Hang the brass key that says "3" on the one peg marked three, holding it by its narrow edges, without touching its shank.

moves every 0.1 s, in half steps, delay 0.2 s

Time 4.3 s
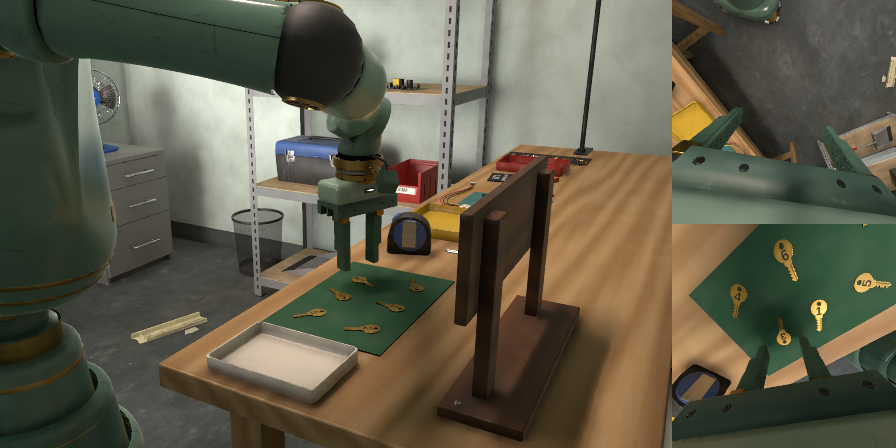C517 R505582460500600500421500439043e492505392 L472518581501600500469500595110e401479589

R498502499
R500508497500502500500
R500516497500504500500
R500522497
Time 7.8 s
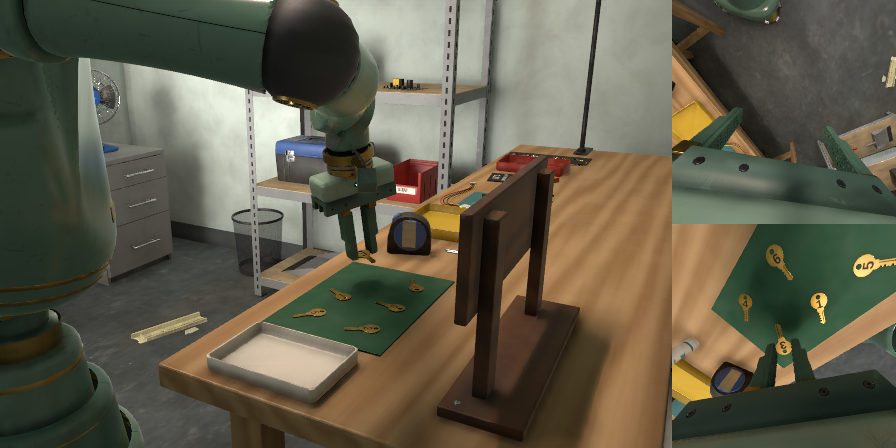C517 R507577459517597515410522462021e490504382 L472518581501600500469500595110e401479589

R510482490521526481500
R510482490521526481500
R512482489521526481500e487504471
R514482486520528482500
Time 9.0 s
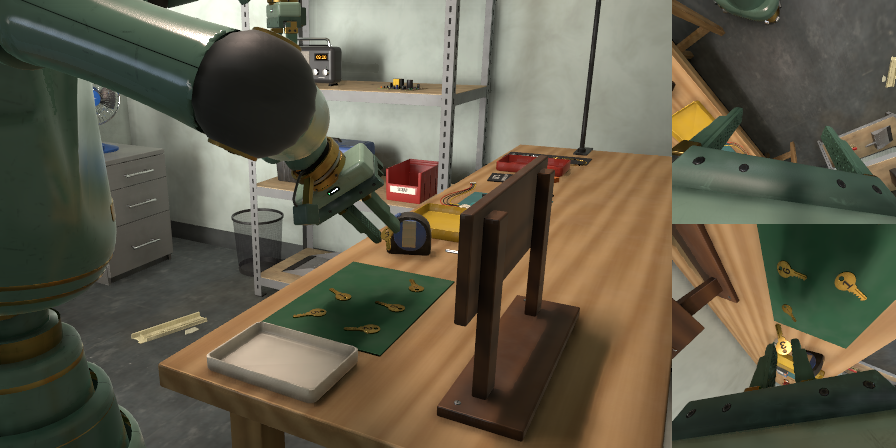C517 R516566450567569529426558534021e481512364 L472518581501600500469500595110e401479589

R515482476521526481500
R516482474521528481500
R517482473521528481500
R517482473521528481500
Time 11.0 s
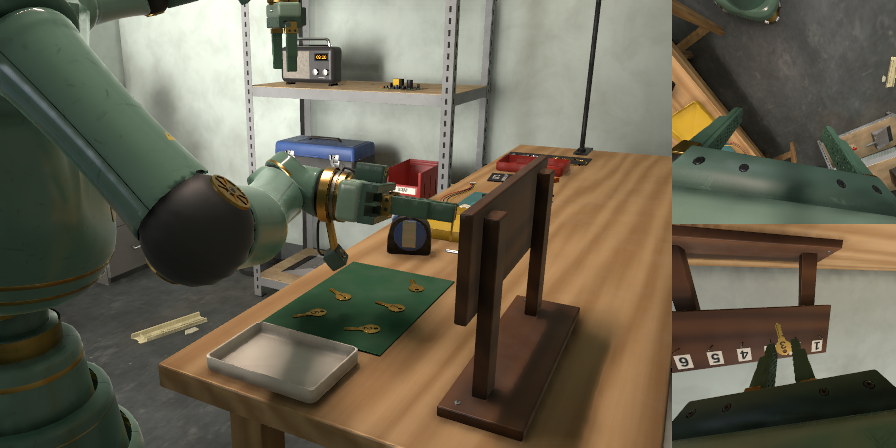C517 R533551422594506466533516593021e468540371 L472518581501600500469500595110e401479589

R516494477520526482500
R514496483512516489500
R510498488507508495500
R506498492
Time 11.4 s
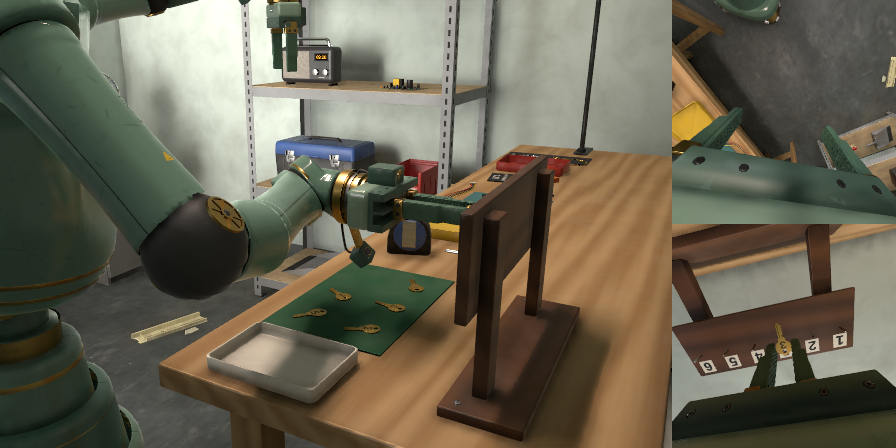C517 R536550418587501451549501587021e466545377 L472518581501600500469500595110e401479589

R504498495500500500500
hold
hold
hold
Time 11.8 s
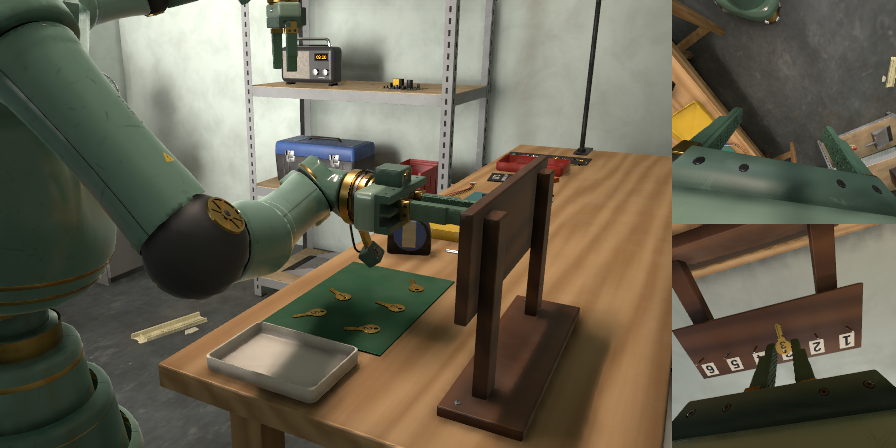C517 R538550417587501450550500587021e466544376 L472518581501600500469500595110e401479589

R505498497
R511496493e511488496
R514496493
R512498492
R508500494
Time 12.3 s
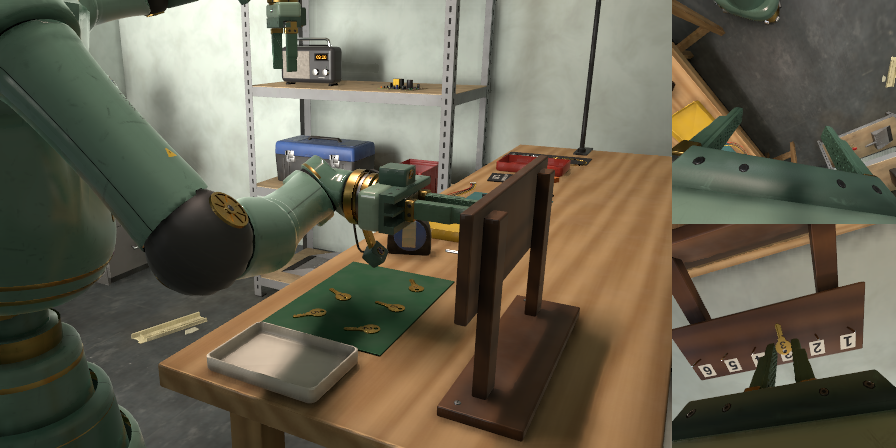C517 R540550416587501450550500587021e468543376 L472518581501600500469500595110e401479589

R507498495
R505498497
R507498495
R508500494
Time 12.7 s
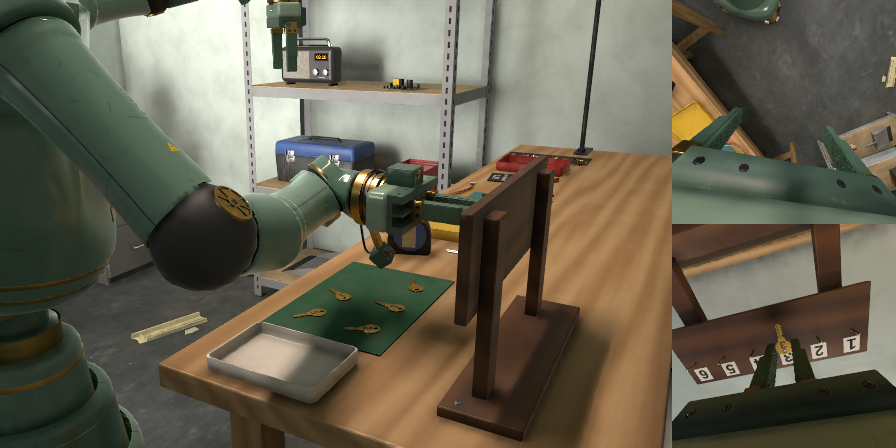C517 R541549415587501450550500587021e469542375 L472518581501600500469500595110e401479589

R511500493
R509500495
R508500494
R507500495
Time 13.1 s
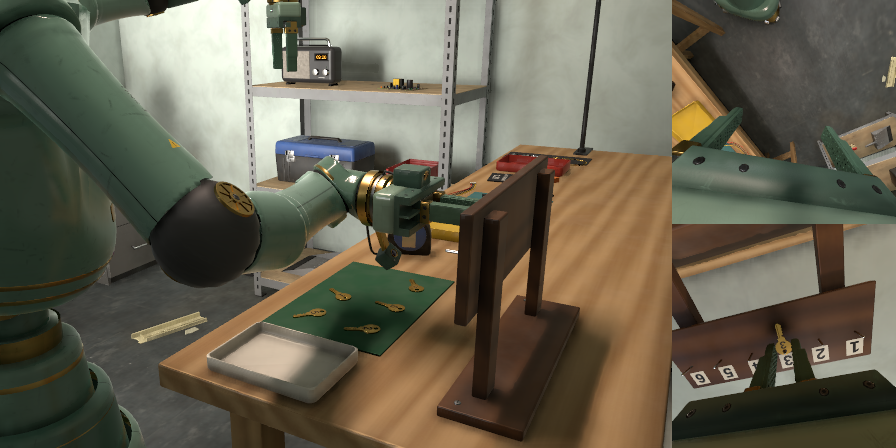C517 R543550414587501450550500587021e469541375 L472518581501600500469500595110e401479589

hold
hold
hold
R498498499500500500515
hold
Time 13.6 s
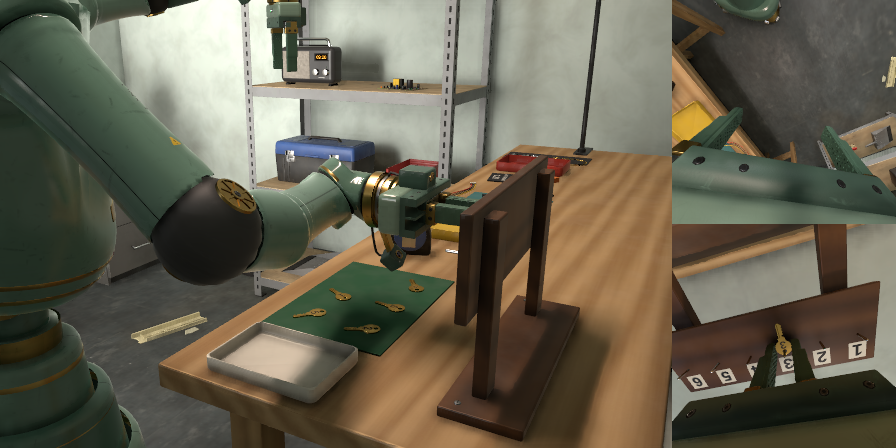C517 R544550413587501450550500587021e470540374 L472518581501600500469500595110e401479589

hold
R500500500
R495500503
R486498507
R472496516500500500540
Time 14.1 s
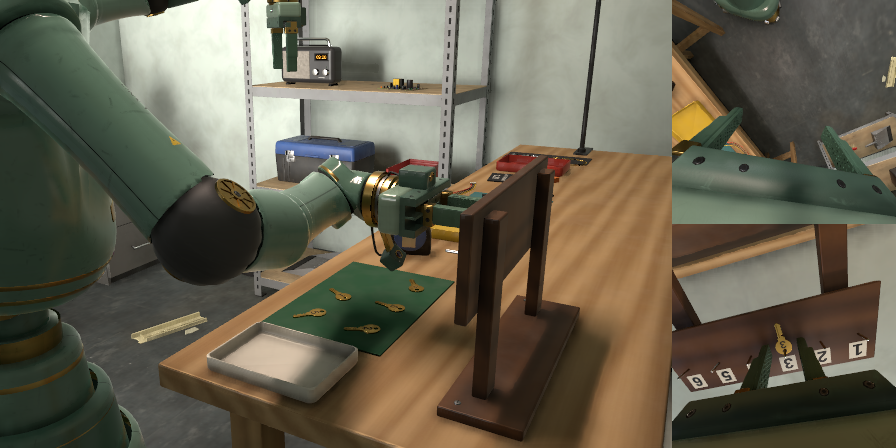C517 R544550413587501450550500587036e469540374 L472518581501600500469500595110e401479589

R453494526500500500540
R437490536500500500540e479530522
R427486541500502500534e474534528
R429482540e471538533
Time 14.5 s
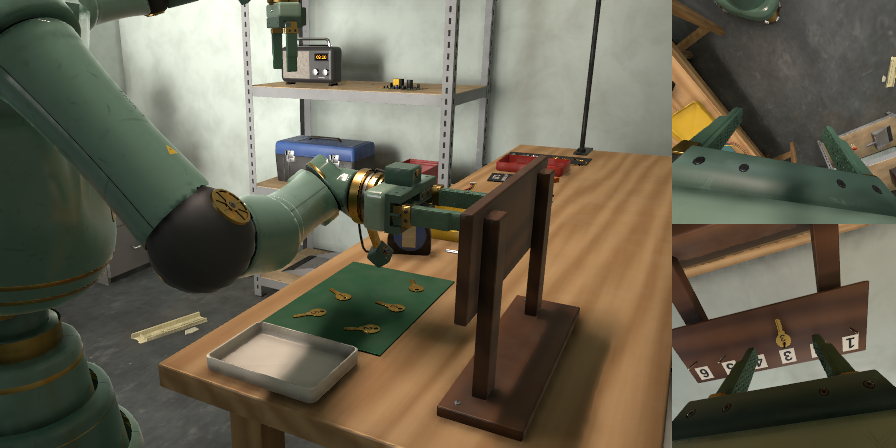C517 R537549417587501451549500587090e466545377 L472518581501600500469500595110e401479589

R438482535e466538532
R456486526e470532527
R472490516e478522521
R484494507e487512510
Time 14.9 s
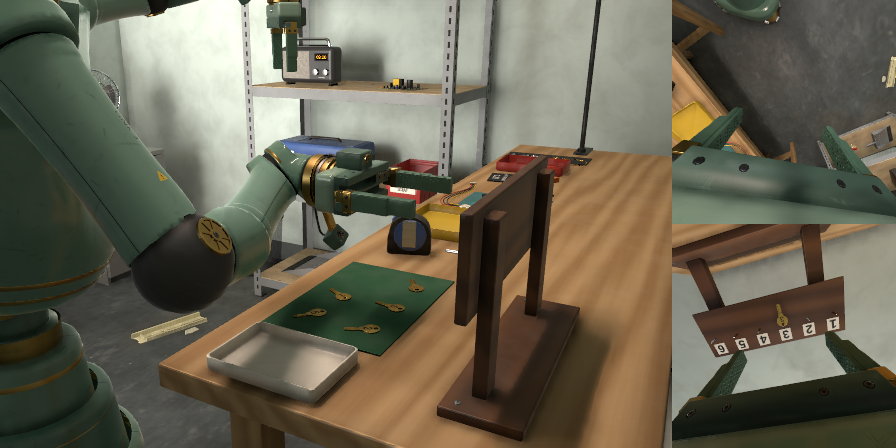C517 R523545426587501450550500587110e460552383 L472518581501600500469500595110e401479589

R492496504
hold
hold
hold
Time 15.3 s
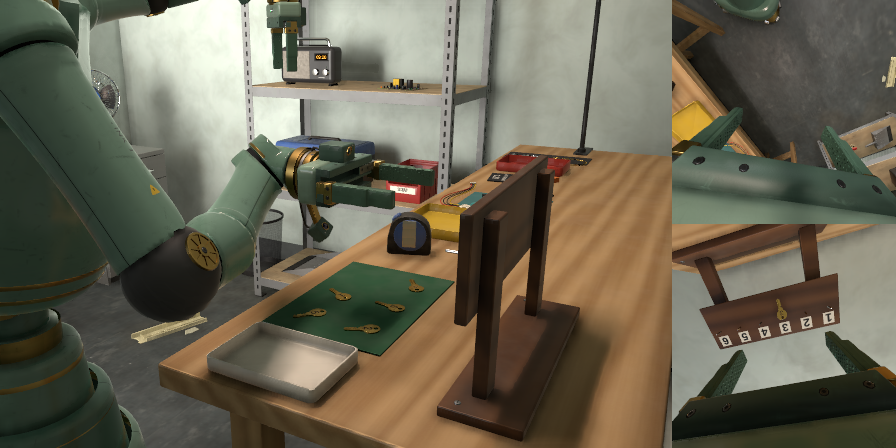C517 R521545427587501450550500587110e458554385 L472518581501600500469500595110e401479589

hold
hold
hold
hold
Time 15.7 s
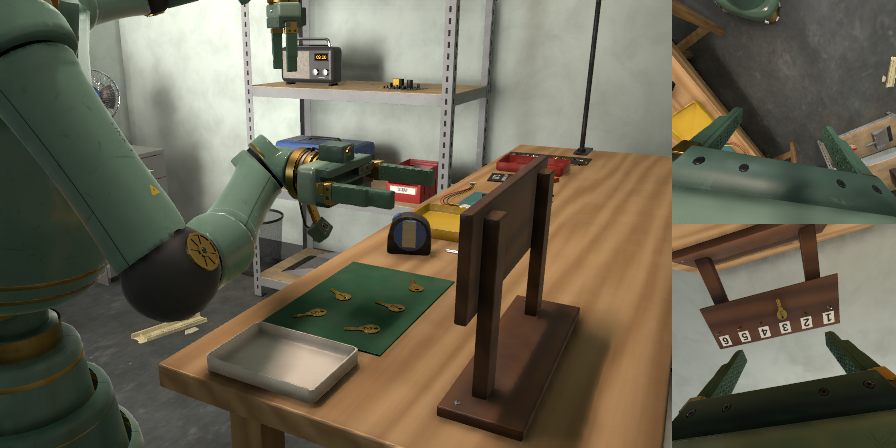C517 R521545427587501450550500587110e458554385 L472518581501600500469500595110e401479589

hold
hold
hold
hold
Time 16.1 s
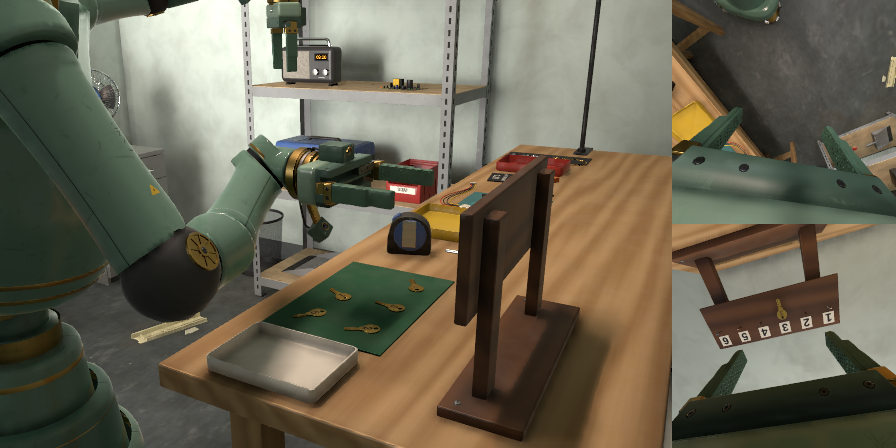C517 R521545427587501450550500587110e458554385 L472518581501600500469500595110e401479589

done
